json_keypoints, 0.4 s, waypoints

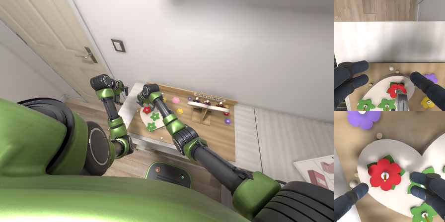R 505 293 80, 1 -3 -100, -6 -100 3, 61, tips 0 -40 138, 12 38 140, -12 39 140. L 478 446 168, 0 0 -100, 100 -9 0, 61, tips 0 40 139, 12 -39 140, -12 -39 140. Base. Camera 99 22 811, 49 14 -86, 28 -96 0
{"right": {"points": [504.0, 297.7, 200.0, 507.5, 334.1, 78.7, 502.7, 252.9, 81.5], "thumb": [0.0, -39.9, 138.3], "index": [11.5, 38.4, 139.8], "middle": [-11.5, 38.8, 139.6]}, "left": {"points": [478.2, 446.4, 288.1, 518.9, 442.4, 168.2, 438.0, 450.0, 168.0], "thumb": [0.0, 39.8, 138.7], "index": [11.5, -38.6, 140.2], "middle": [-11.5, -38.6, 140.2]}, "base": [0.0, 0.0, 0.000]}

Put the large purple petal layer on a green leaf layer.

{"right": {"points": [451.7, 134.1, 217.2, 463.7, 171.2, 96.6, 446.1, 91.2, 98.0], "thumb": [0.0, -40.2, 139.2], "index": [11.5, 38.1, 139.6], "middle": [-11.5, 39.1, 140.3]}, "left": {"points": [583.4, 359.9, 209.8, 621.6, 346.6, 89.8, 544.8, 373.3, 89.9], "thumb": [0.0, 39.7, 138.7], "index": [11.5, -38.7, 140.1], "middle": [-11.5, -38.7, 140.1]}, "base": [0.1, 0.1, 0.000]}
